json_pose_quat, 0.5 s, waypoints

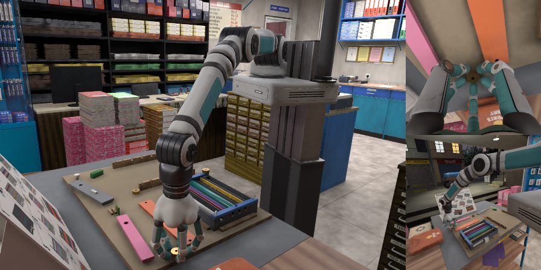R 551 493 29, 0 -1 -100, -59 81 0, 34, tips 0 -25 146, 23 -8 146, 15 20 146, -14 20 146, -24 -7 146. Base. Camera 689 1080 485, -30 -91 -27, -95 31 2
{"arm": {"position": [0.551, 0.493, 0.029], "rotation": [0.003, 0.310, -0.951, 0.002], "gripper": 0.034, "thumb": [0.000, -0.025, 0.146], "index": [0.023, -0.008, 0.146], "middle": [0.015, 0.020, 0.146], "ring": [-0.014, 0.020, 0.146], "little": [-0.024, -0.007, 0.146]}, "base": [0.000, 0.000, 0.000]}

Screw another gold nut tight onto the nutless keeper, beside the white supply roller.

{"arm": {"position": [0.551, 0.493, 0.028], "gripper": 0.020, "thumb": [0.000, -0.020, 0.146], "index": [0.017, -0.006, 0.146], "middle": [0.010, 0.014, 0.146], "ring": [-0.011, 0.015, 0.146], "little": [-0.016, -0.005, 0.147]}}
